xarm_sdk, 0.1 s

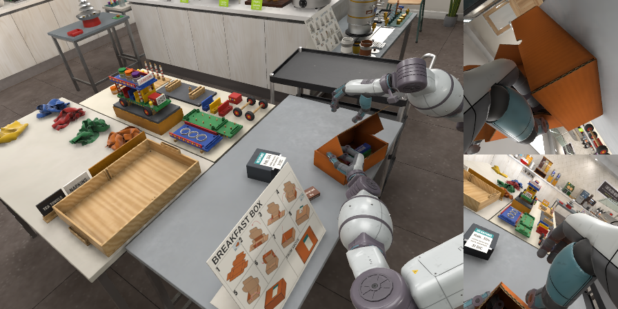R 724 221 284, 28 11 -95, 89 34 30, 61, tips 22 17 153, 30 99 155, 5 99 154. L 722 262 107, 99 11 -8, -11 99 -1, 0, tips 20 -46 152, 27 -63 153, 6 -64 152. Base. Camera 29 1009 959, 70 -31 -64, -49 -87 -11
right.set_servo_cartesian([724.0, 221.1, 284.2, 162.5, -0.1, 110.7])
right.set_gripper_position(439)
right.move_thumb(21.6, 17.2, 152.9)
right.move_index(30.0, 98.9, 154.8)
right.move_middle(5.5, 99.3, 154.4)
left.set_servo_cartesian([721.6, 262.5, 106.6, -174.7, 85.6, -168.3])
left.set_gripper_position(0)
left.move_thumb(19.9, -45.6, 152.1)
left.move_index(27.3, -62.7, 152.9)
left.move_middle(5.7, -64.2, 152.0)
base.move(0.0, 0.0, 0.0)

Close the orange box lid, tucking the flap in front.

right.set_servo_cartesian([705.3, 219.6, 267.8, 162.6, -0.1, 106.6])
right.set_gripper_position(440)
right.move_thumb(21.9, 17.2, 152.8)
right.move_index(30.0, 98.6, 154.8)
right.move_middle(5.5, 98.7, 154.4)
left.set_servo_cartesian([721.9, 262.5, 106.2, -174.6, 85.6, -168.1])
left.move_thumb(23.3, -68.8, 143.1)
left.move_index(28.5, -48.1, 146.3)
left.move_middle(6.2, -58.1, 148.8)
base.move(0.1, 0.0, 0.0)
